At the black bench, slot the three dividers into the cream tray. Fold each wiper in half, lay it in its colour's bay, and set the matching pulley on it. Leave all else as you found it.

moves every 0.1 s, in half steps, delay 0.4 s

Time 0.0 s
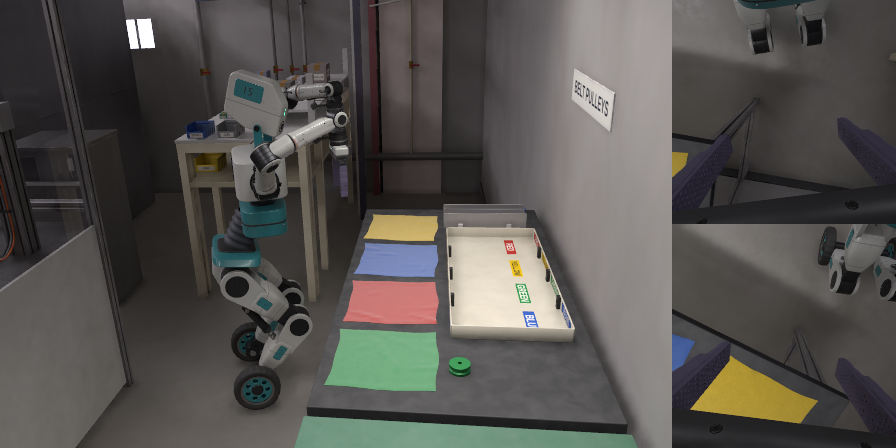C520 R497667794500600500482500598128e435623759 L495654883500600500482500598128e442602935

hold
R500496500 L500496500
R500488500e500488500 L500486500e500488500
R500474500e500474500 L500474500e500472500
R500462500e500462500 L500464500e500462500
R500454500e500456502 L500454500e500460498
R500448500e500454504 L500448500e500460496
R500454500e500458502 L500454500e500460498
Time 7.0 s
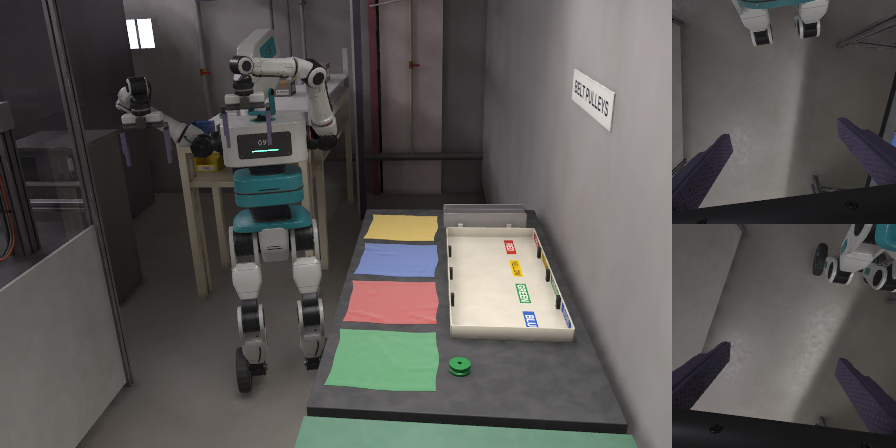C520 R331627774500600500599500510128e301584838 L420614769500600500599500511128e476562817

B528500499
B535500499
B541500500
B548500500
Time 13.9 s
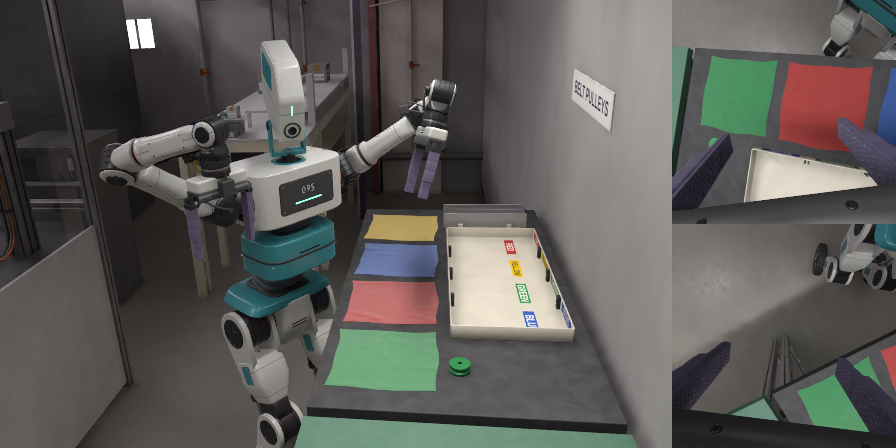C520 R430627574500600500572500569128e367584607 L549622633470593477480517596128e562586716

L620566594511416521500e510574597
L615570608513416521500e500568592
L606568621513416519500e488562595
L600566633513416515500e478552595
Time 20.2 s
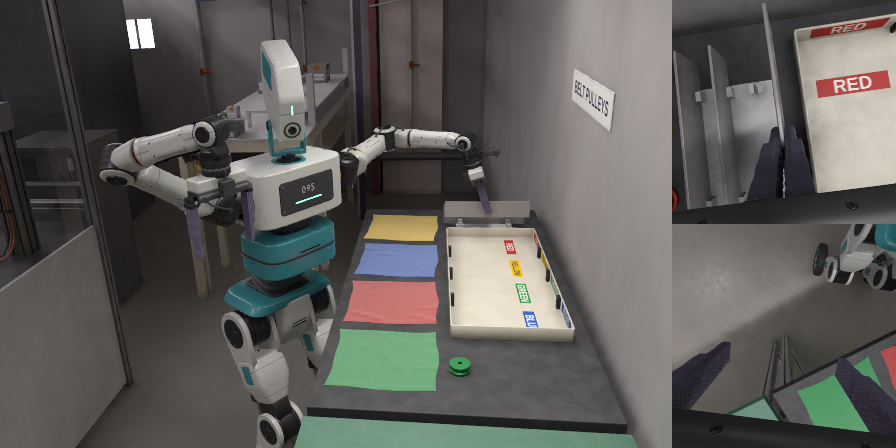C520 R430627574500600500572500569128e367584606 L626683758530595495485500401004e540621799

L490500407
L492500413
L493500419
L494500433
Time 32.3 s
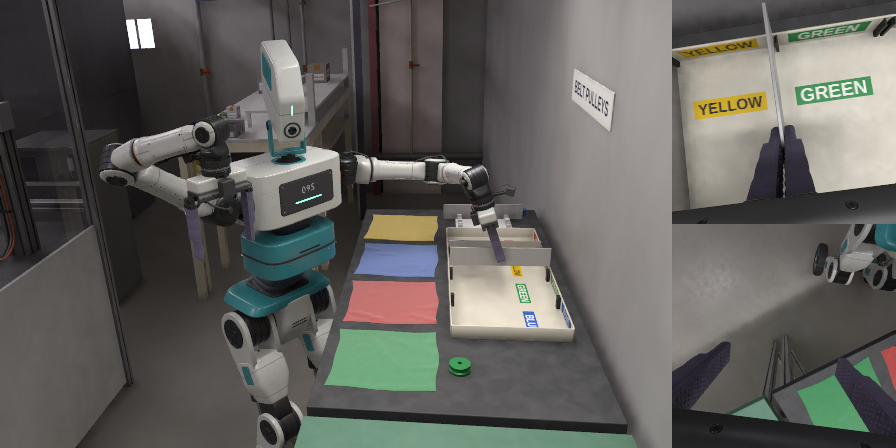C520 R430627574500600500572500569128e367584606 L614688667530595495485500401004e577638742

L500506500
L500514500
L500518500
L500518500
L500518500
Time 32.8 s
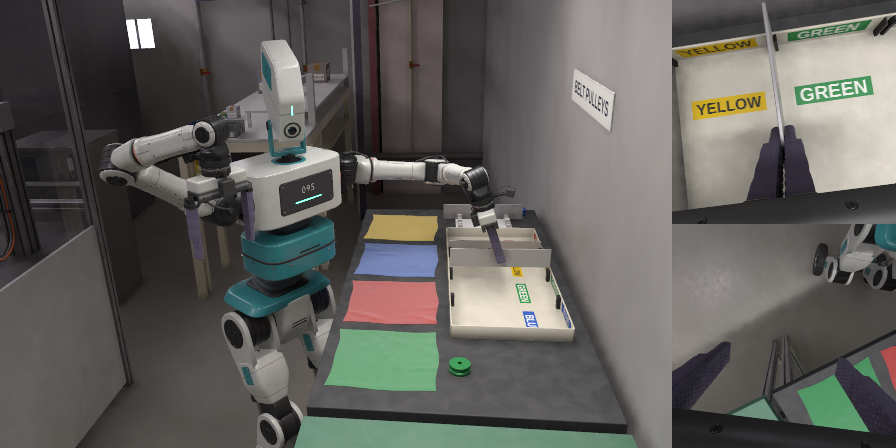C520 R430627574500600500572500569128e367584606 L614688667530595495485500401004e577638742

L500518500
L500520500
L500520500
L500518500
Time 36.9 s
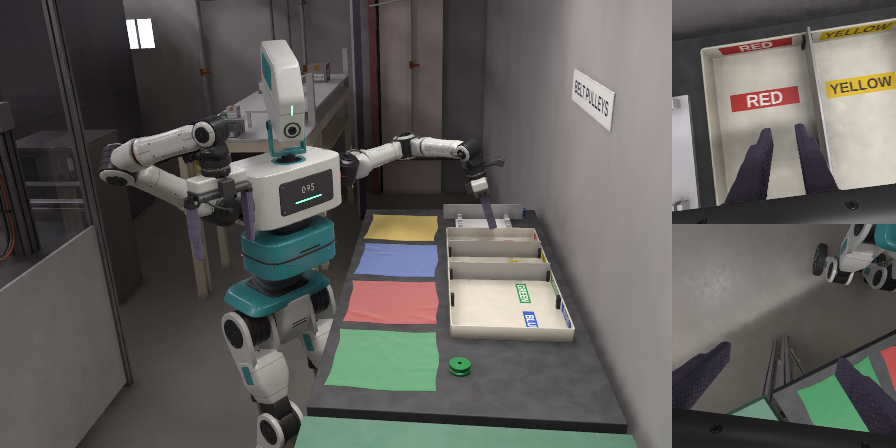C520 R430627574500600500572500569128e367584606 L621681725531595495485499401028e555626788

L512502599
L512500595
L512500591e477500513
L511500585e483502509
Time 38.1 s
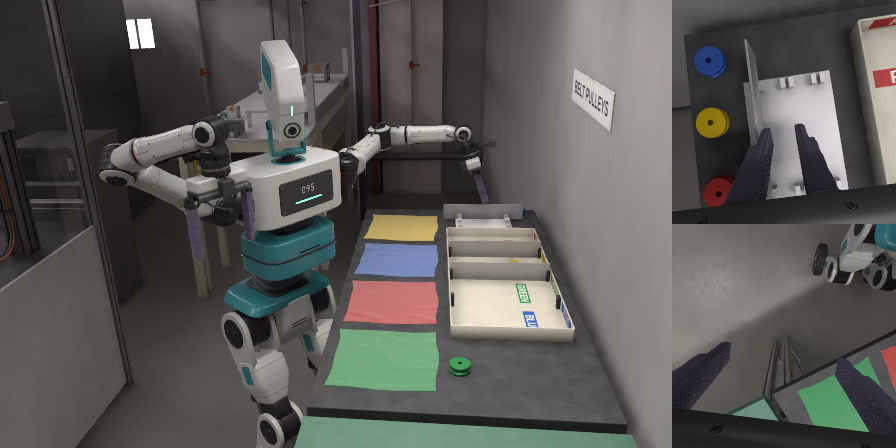C520 R430627574500600500572500569128e367584606 L629681786530595494484499401028e535621802

L500552500
L500550500
L500530500
L500510500
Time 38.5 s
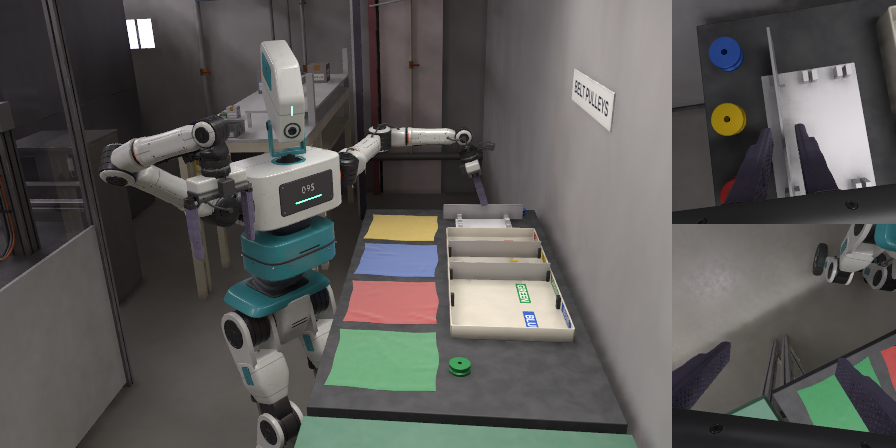C520 R430627574500600500572500569128e367584606 L630688793530595495484500401028e535622802

hold
hold
L500500500500500500472
hold
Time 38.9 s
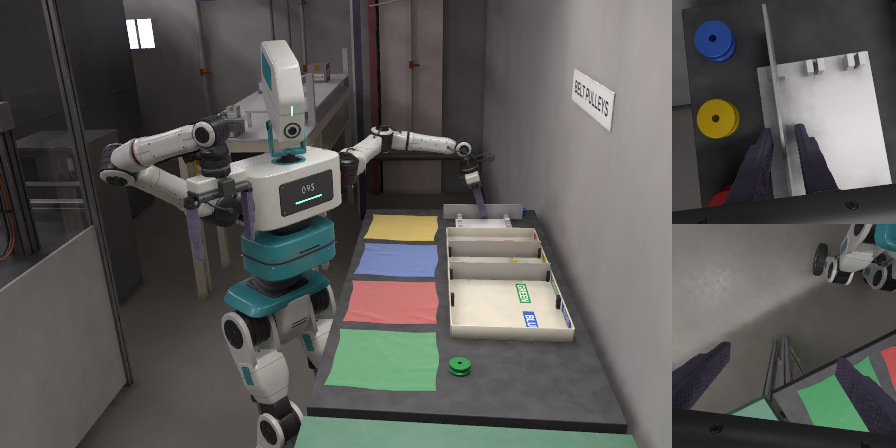C520 R430627574500600500572500569128e367584606 L630697793530595495484500401028e536622801

hold
hold
hold
hold
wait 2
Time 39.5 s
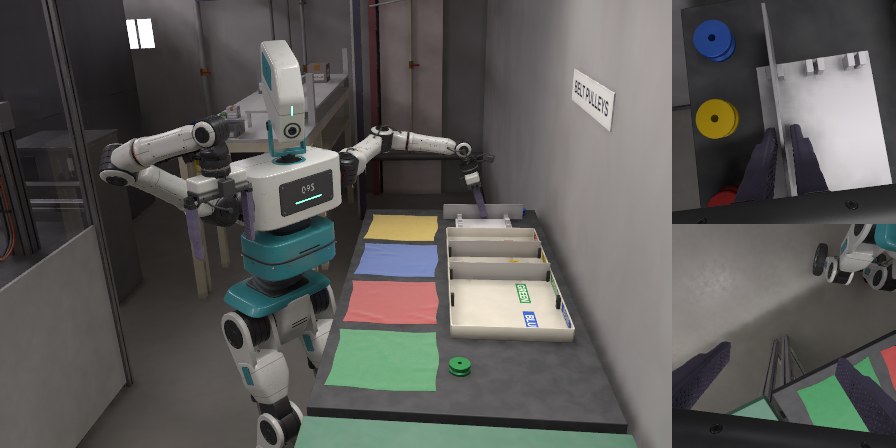C520 R430627574500600500572500569128e367584606 L630697793530595495484500401007e536622801

L500484500
L500468500
L500460500
L500458498e496502502
L497454486
L496452470
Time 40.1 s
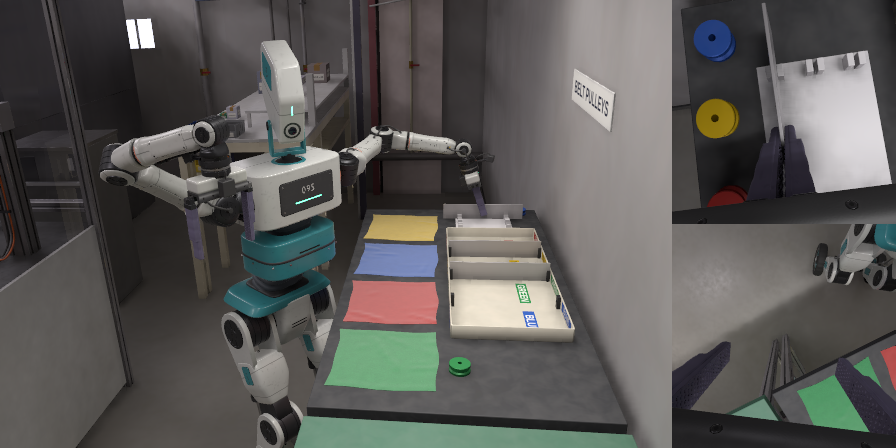C520 R430627574500600500572500569128e367584606 L630696793530595495484500401004e536622801

L493458453
L494466441
L492480437
L492492435
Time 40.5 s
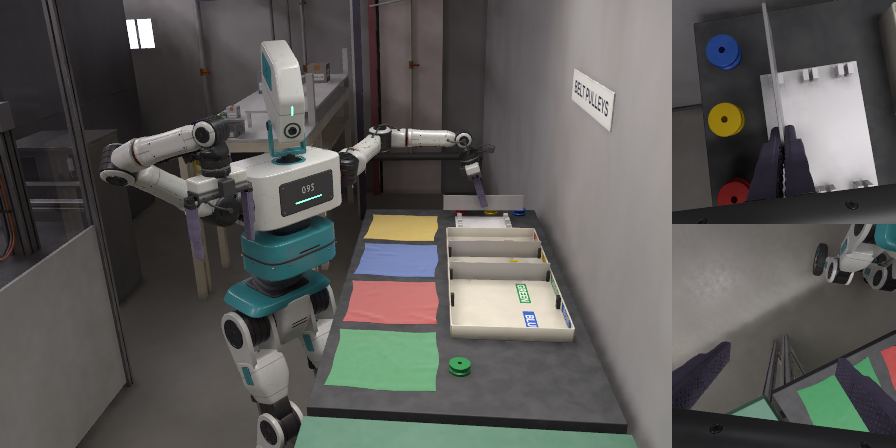C520 R430627574500600500572500569128e367584606 L630687792530595495484500401004e535622802

L492498431
L491500425
L489498421e519508491
L489498419
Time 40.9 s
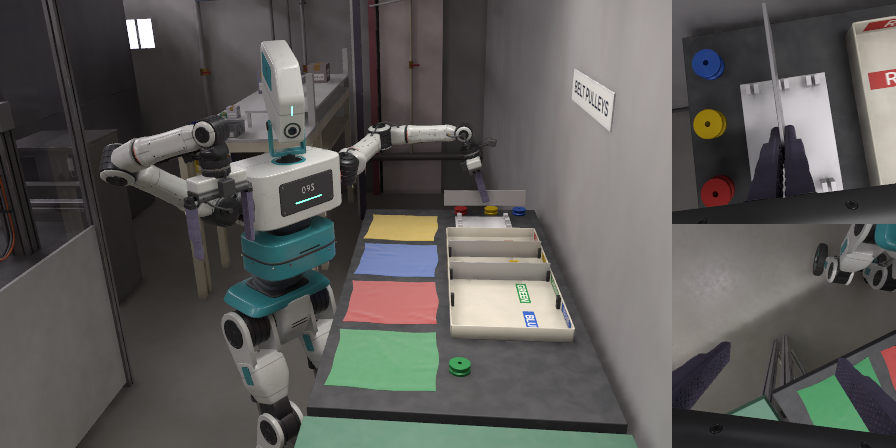C520 R430627574500600500572500569128e367584606 L629680780530595496485500401004e535620801

L490498413
L490498409
L488498407
L488498405
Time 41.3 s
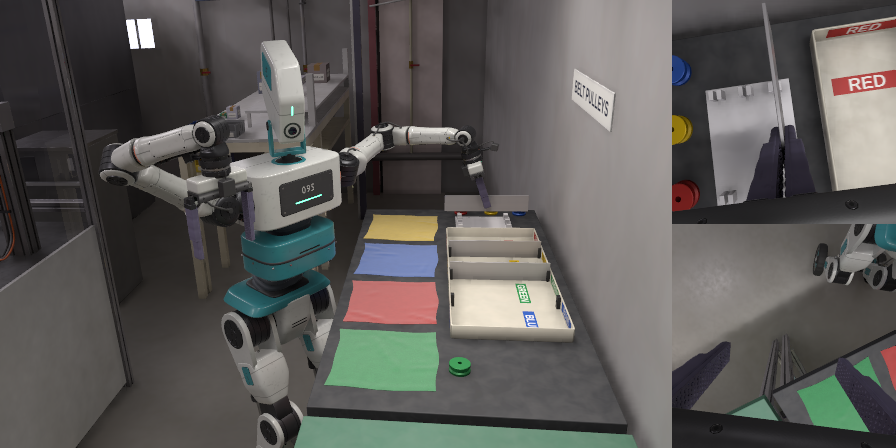C520 R430627574500600500572500569128e367584606 L626680764530595496485500401004e538620800

L488498401
L488498399
L486498399
L486498399
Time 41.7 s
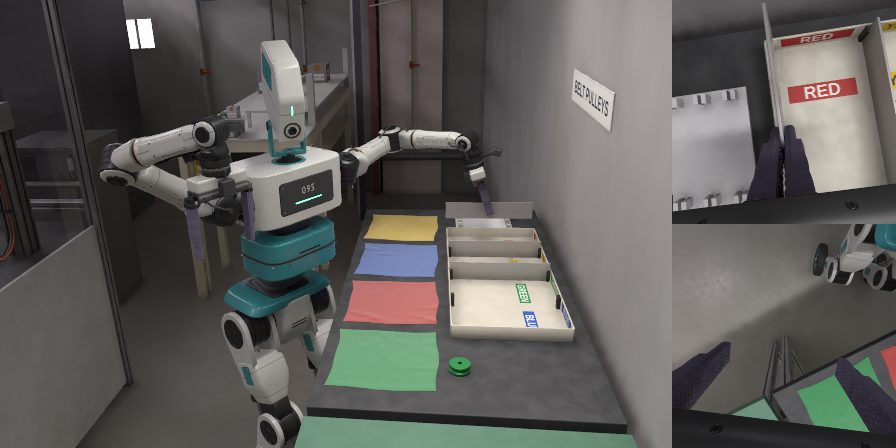C520 R430627574500600500572500569128e367584606 L624680745530595496485500401004e546622795

L489498397
L489498397e553522431
L487498397e547518427
L487498397e543518421
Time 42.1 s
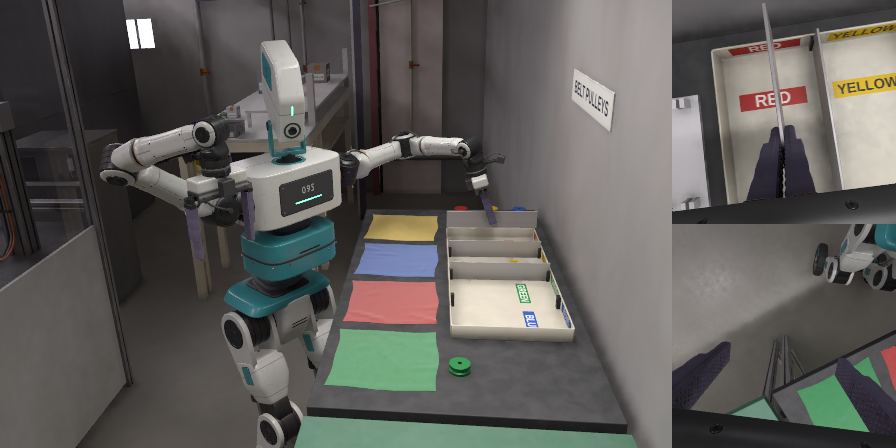C520 R430627574500600500572500569128e367584606 L621679723530595496485500401004e557627786

L486500399e540514414
L488498401
L488498403
L488498403
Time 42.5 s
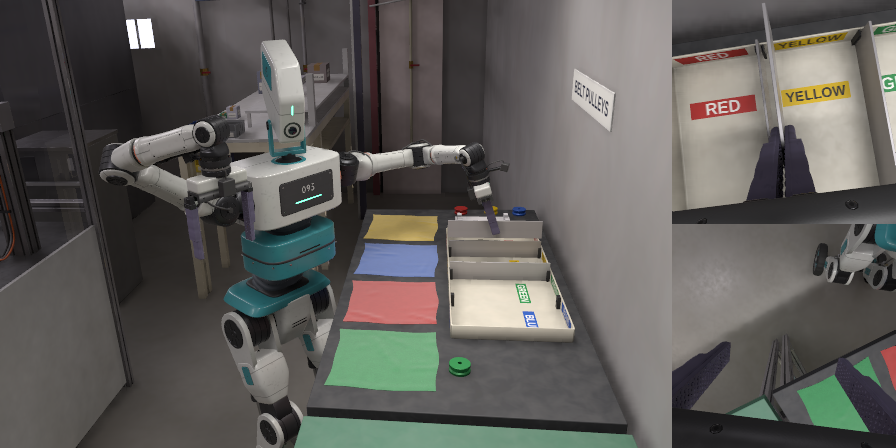C520 R430627574500600500572500569128e367583606 L618679700530595496485500401004e568632770

L488498407
L488498409
L487498415
L487498417
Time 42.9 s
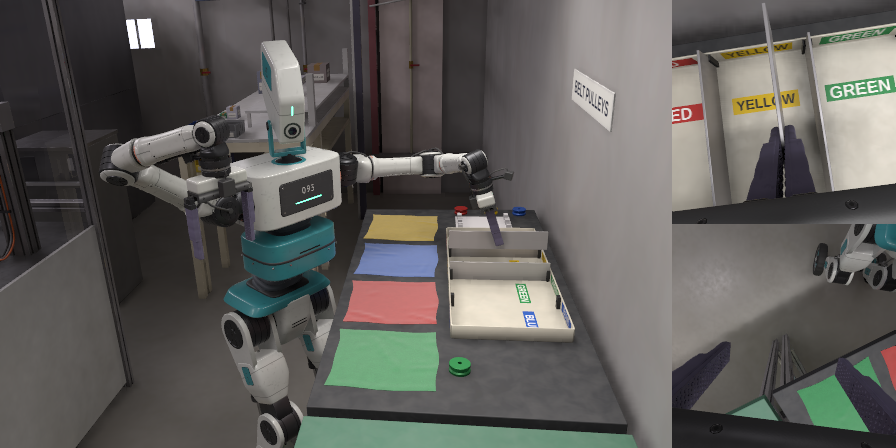C520 R430627574500600500572500569128e367584606 L615679678530595496485500401004e575635751

L489498421
L491500427
L490498433
L490498437
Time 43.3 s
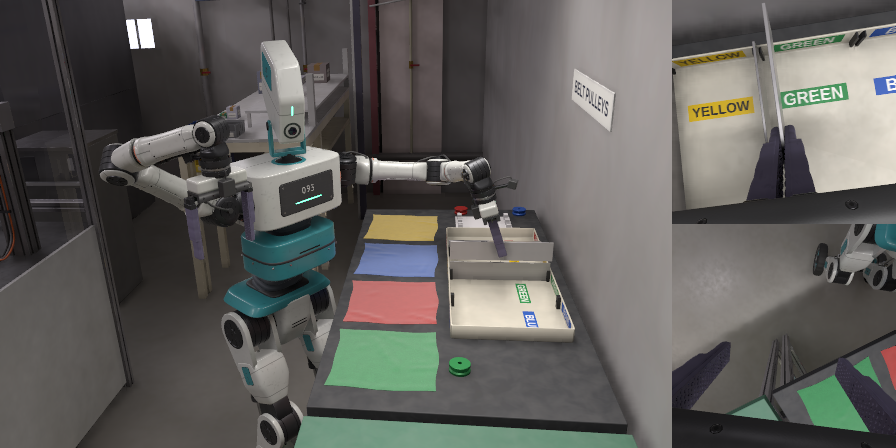C520 R430627574500600500572500569128e367584606 L612679658530595496485501401004e578636731

L492504441
L491510445
L493516451
L494522462
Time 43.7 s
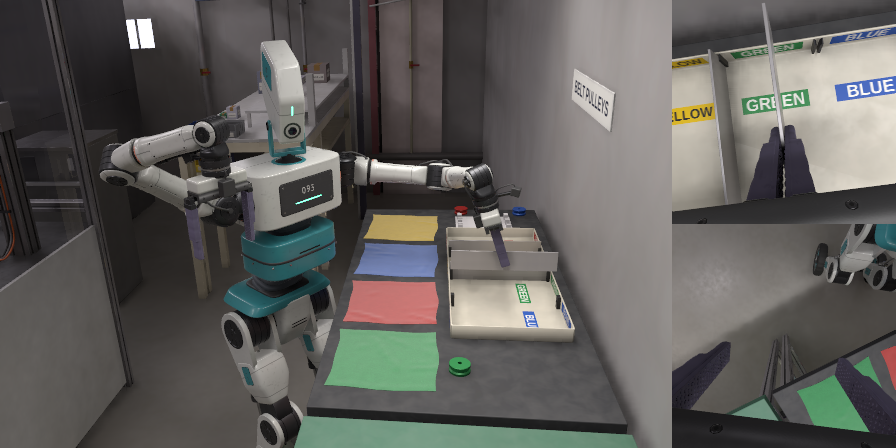C520 R430627574500600500572500569128e367584606 L610679642530595496485500401004e576635716

L496530476
L499532486
L500520494
L498506498
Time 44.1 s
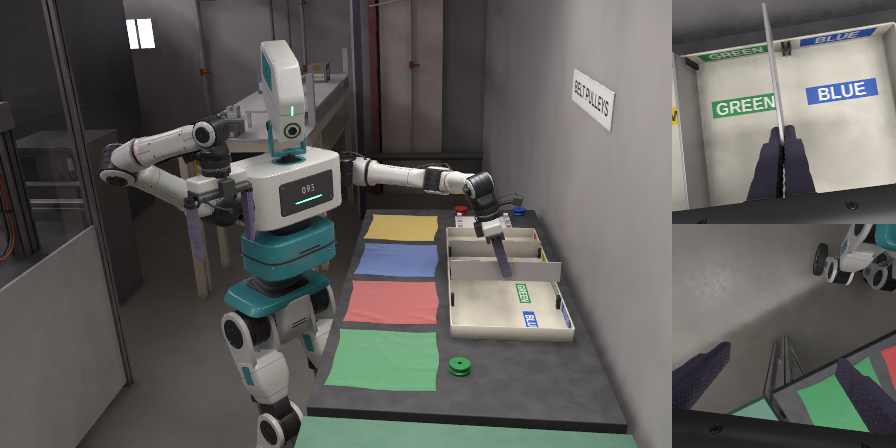C520 R430627574500600500572500569128e367584606 L608682630530595496485500401004e572634704

hold
hold
L498504500
L498510502
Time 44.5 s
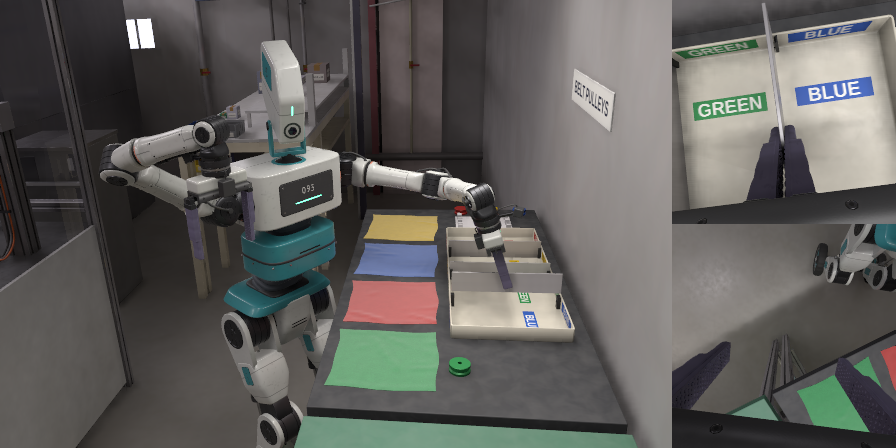C520 R430627574500600500572500569128e367584606 L608688626530595495485500401004e571637701

L498516502
L500520500
L500522500
L498526500
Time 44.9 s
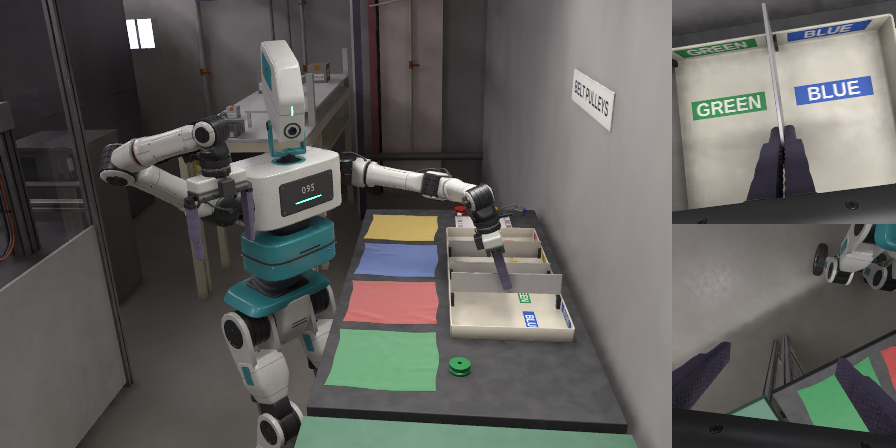C520 R430627574500600500572500569128e367584606 L607688626530595495485500401004e571637701

L500524500
L502522498
L502524500
L502532500
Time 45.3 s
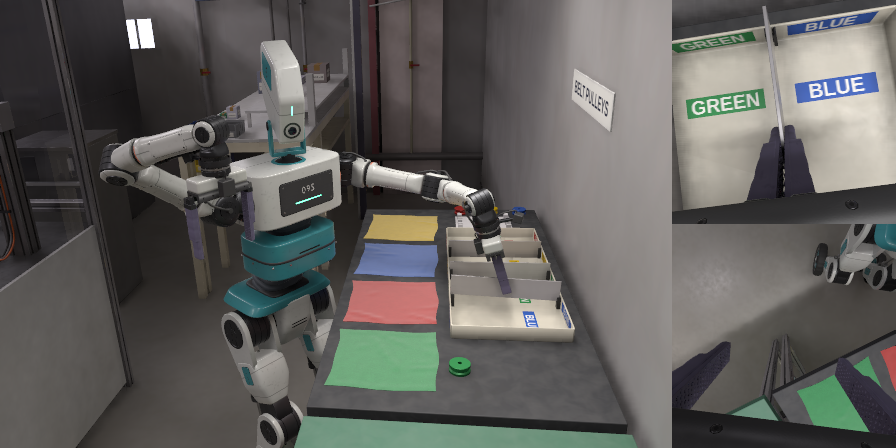C520 R430627574500600500572500569128e367584606 L607692626529596495484500401003e571639701

L500538500
L500538500
hold
hold
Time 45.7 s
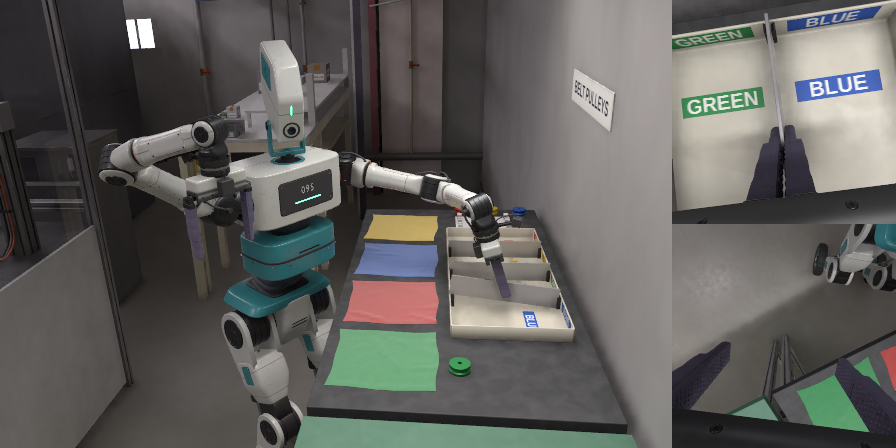C520 R430627574500600500572500569128e367584606 L607694626530595495485500401004e571640702

hold
L500518500
L500512500
L500504500
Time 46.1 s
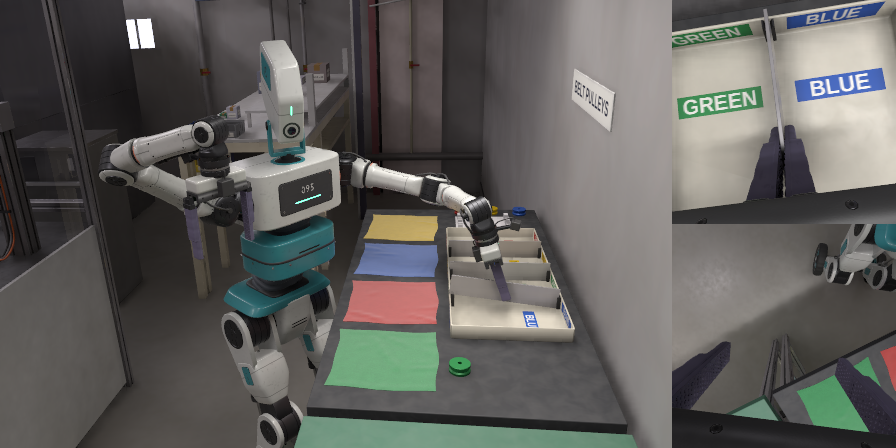C520 R430627574500600500572500569128e367584606 L607696626531595495484500401004e571641702

L500498500
hold
hold
L500498500
hold
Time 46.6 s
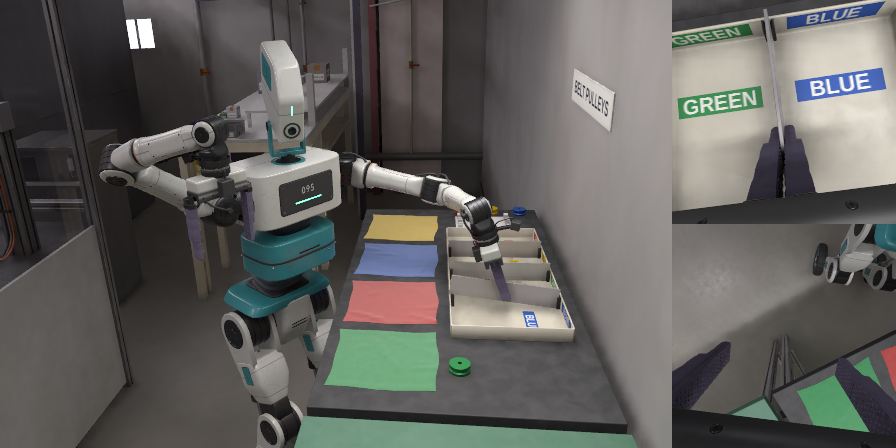C520 R430627574500600500572500569128e367584606 L607696626531595495484500401004e571641702

L500498500500500500500
L500494500
L502490500500500498500
L504488500498500496500
L504490500498500494500
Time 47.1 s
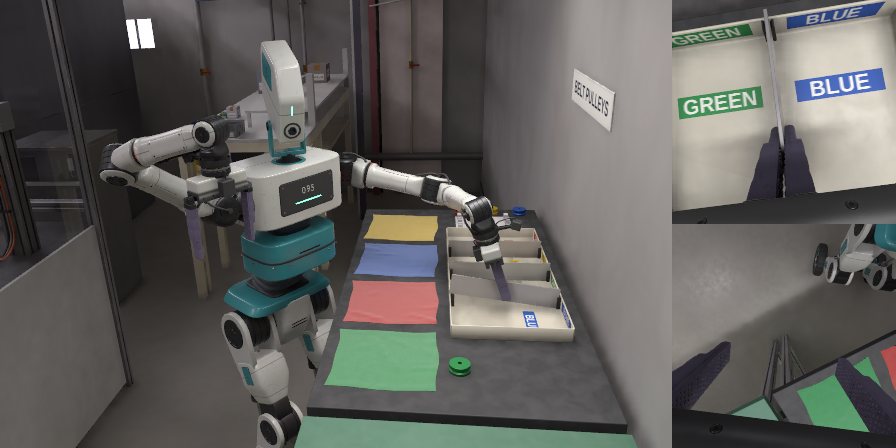C520 R430627574500600500572500569128e367584606 L607696626531595495484500401004e571641702

L504490498499500492500
L504488498499500492500
L504488500499500492500
L502488500500500494500
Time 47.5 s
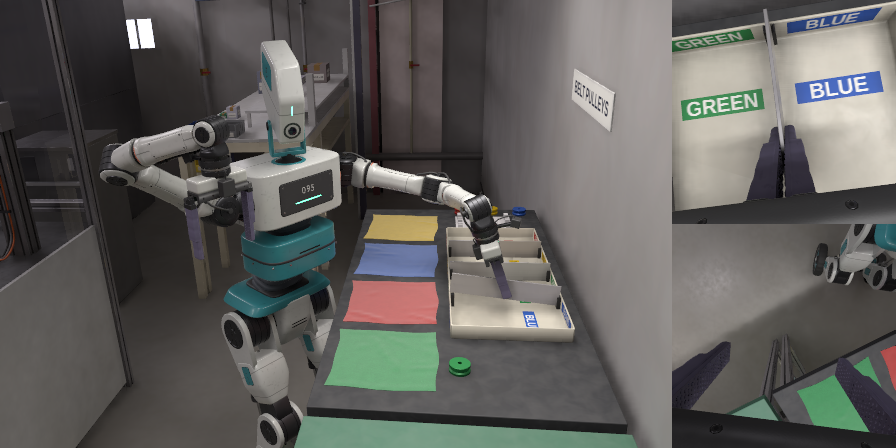C520 R430627574500600500572500569128e367584606 L608694626533594495484500401004e571640702

L502492500500500496500
hold
hold
L500502500500500498500
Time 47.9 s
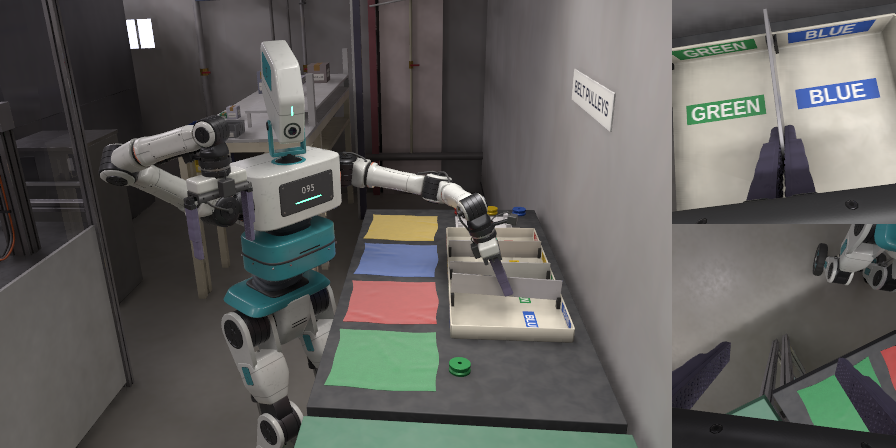C520 R430627574500600500572500569128e367584606 L608692626538592494484500401004e571640704

L500504500
L500506500500500498500
L500504500498500498500
L500504500498500496500
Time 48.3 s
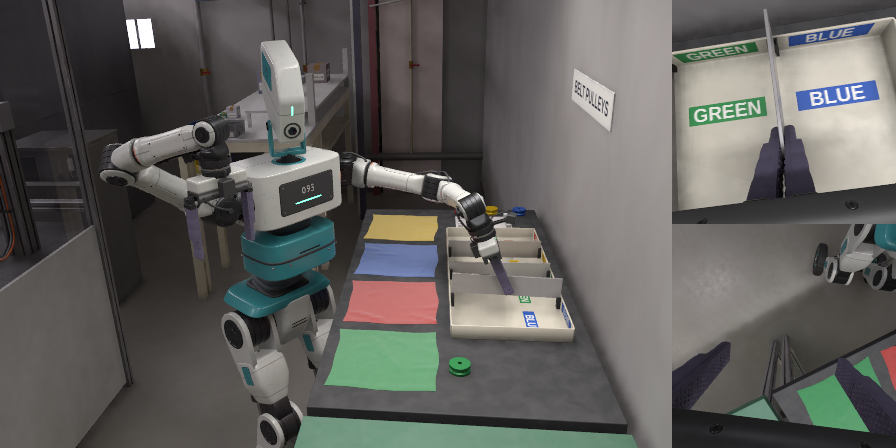C520 R430627574500600500572500569128e367584606 L609692626539592494484500401004e571640704

L500504500
hold
hold
hold
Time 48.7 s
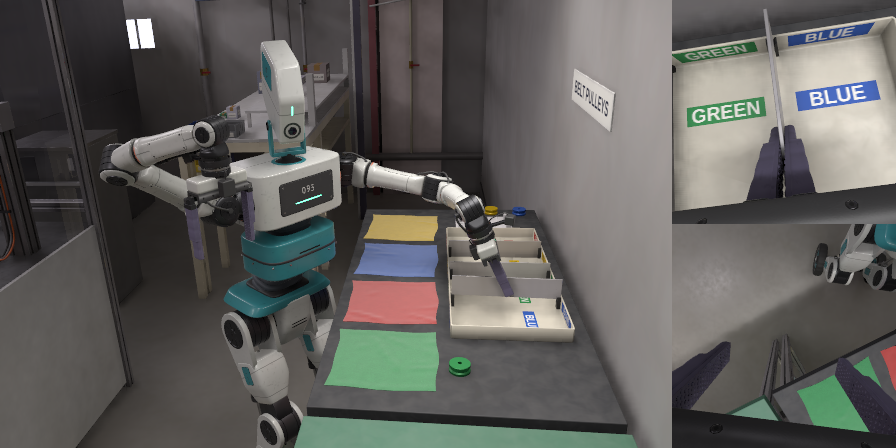C520 R430627574500600500572500569128e367584606 L609693626541591493484500401004e572640704

L498512500
L498522500
L500524500
L500520500500500498500
L498518500
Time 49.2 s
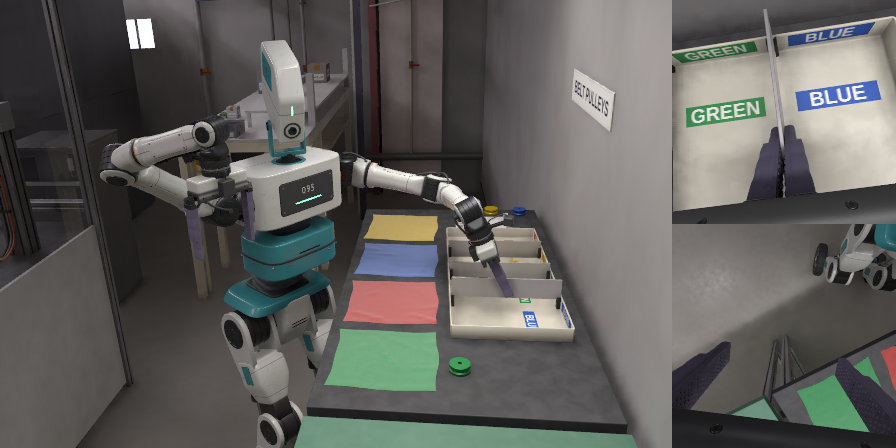C520 R430627574500600500572500569128e367584606 L609693626542590493484500401004e572641704

L500516500
L500512500
L500508500
L498508500
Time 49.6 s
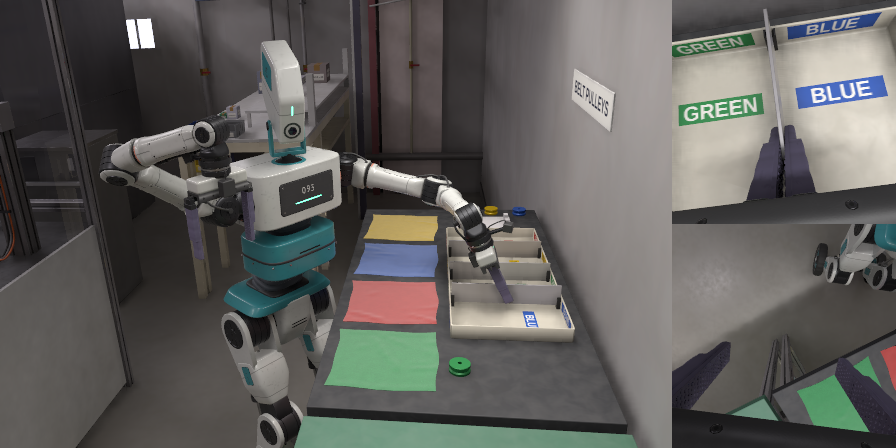C520 R430627574500600500572500569128e367584606 L609698626542590493484500401004e571643705

hold
hold
L500504500
L500500500500500500522
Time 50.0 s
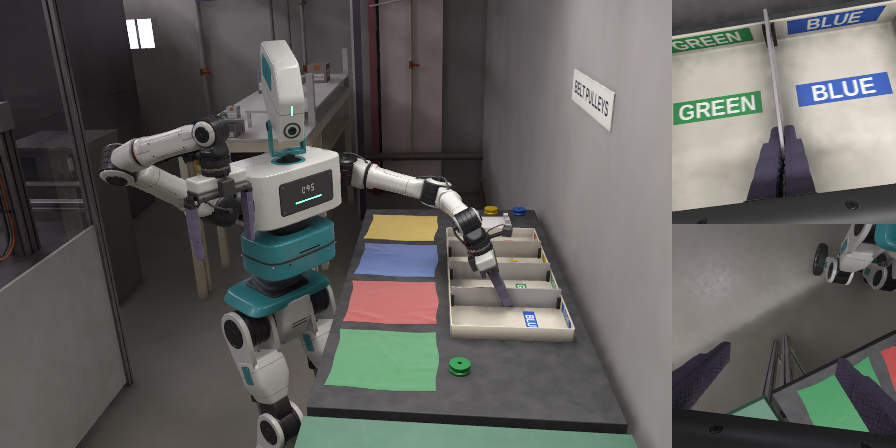C520 R430627574500600500572500569128e367584606 L609701626543590493484500401004e571644705

hold
hold
hold
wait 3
R498502500500502500500
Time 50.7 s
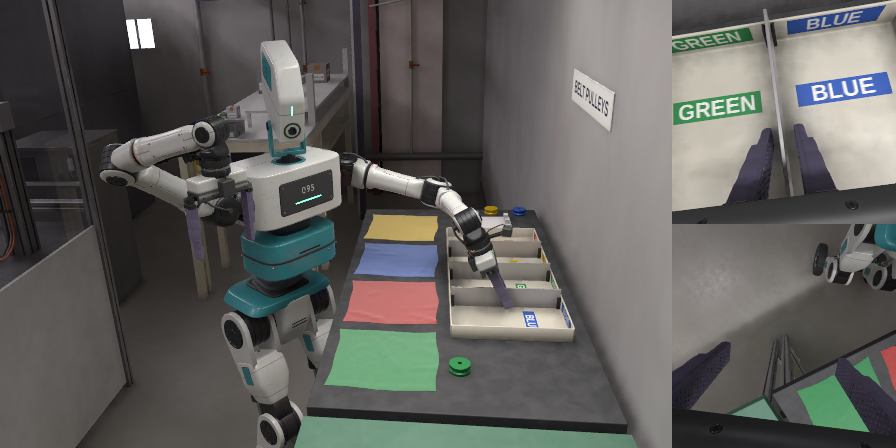C520 R430627574500600500572500569128e367584606 L609701626543590493484500401026e571644705

R498504500500506500500
R496506498502510498500
R494510498502514498500
R492514497502518498500e488518493
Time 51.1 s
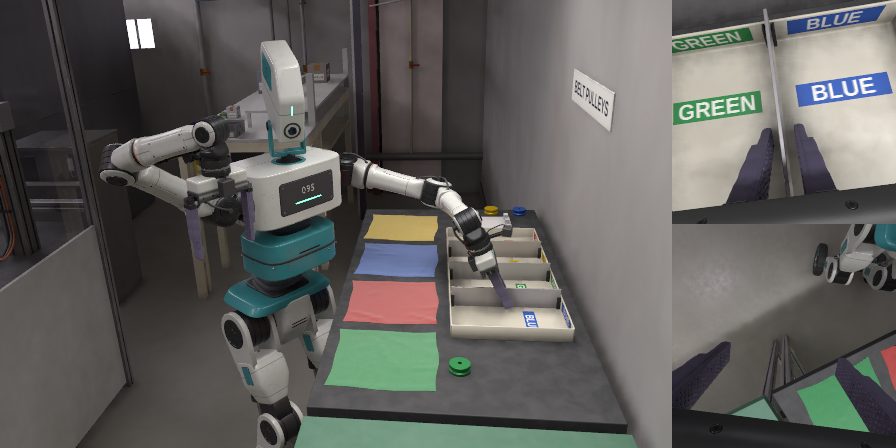C520 R430627574500600500572500569128e367584606 L609701626543590493484500401026e571644705

R492516495502520496500e487524489
R490520495504524496500e487524491
R490522497504528496500e487528491
R492526497506532496500e487532489
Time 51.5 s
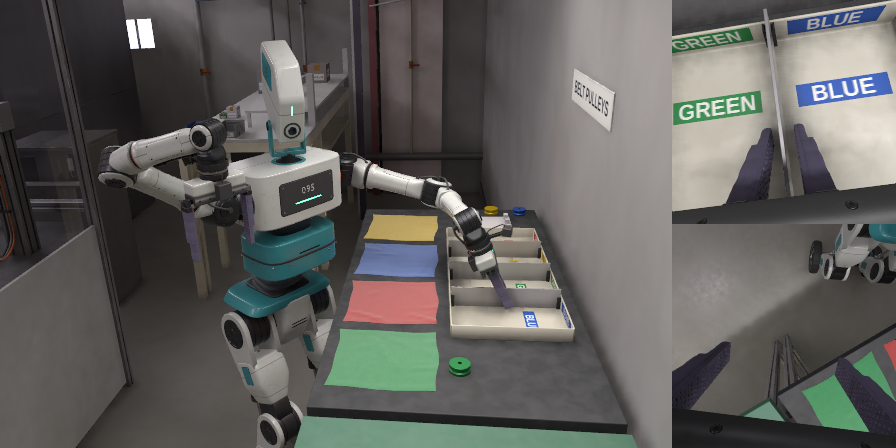C520 R429629574501600501578498562128e366585606 L609701626543590493484500401026e571644705

R492530497506534496500e487534487
R494532498508536499500e487538487
R496534500508538499500e489542485
R500538500510542497500e487548485
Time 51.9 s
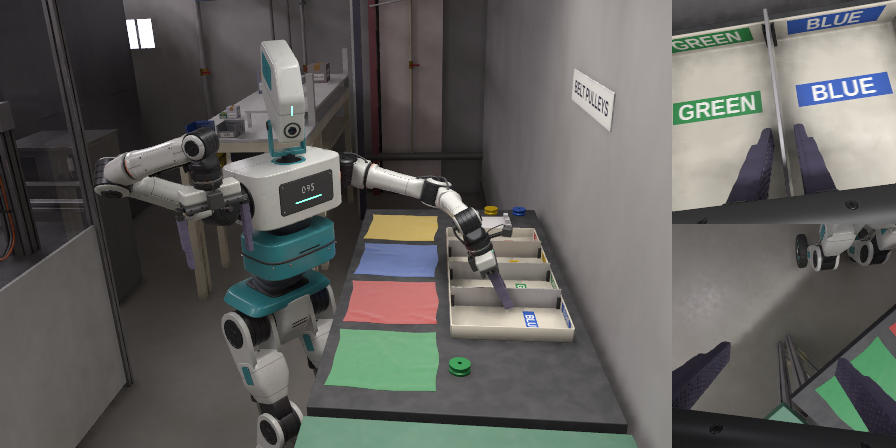C520 R427634573505600503589494546128e362591604 L609701626543590493484500401026e571644705

R504540502510544497500e489550483
R508544505512544499500e493554482
R512546507512544499500e497556482
R517544509514546501500e499562480
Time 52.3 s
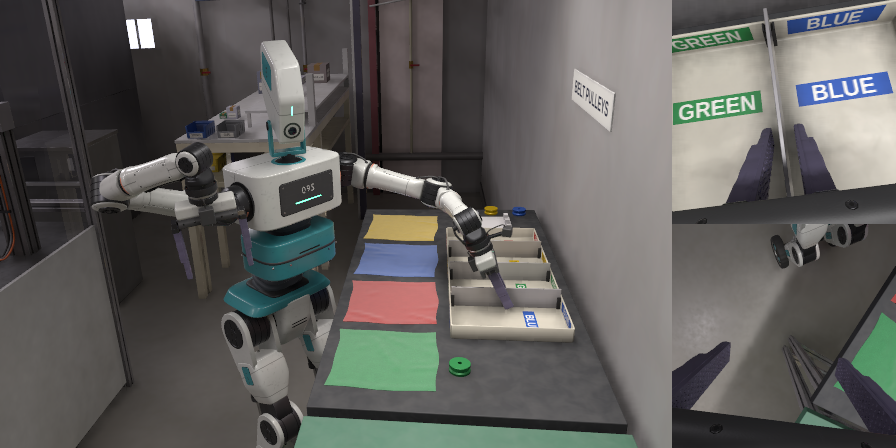C520 R426641573508599508598490518128e359599602 L609701626543590493484500401026e571644705

R523544512514548501500e508562476
R529546512516548501500e512562477
R535544514516550501500e516560475
R539542515518550503500e520564477
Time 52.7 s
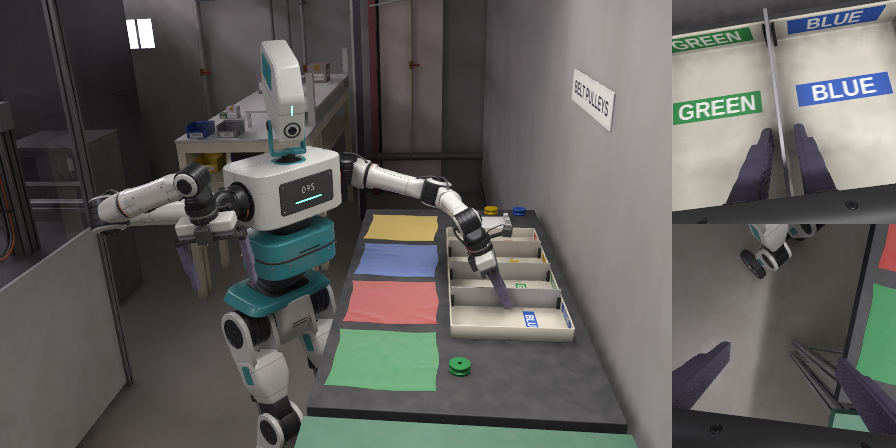C520 R428651574514598513598489483128e357611598 L609701626543590493484500401026e571644705

R545538515520552503500
R551536515524552506500
R557532516524552506500
R561530518526552508500
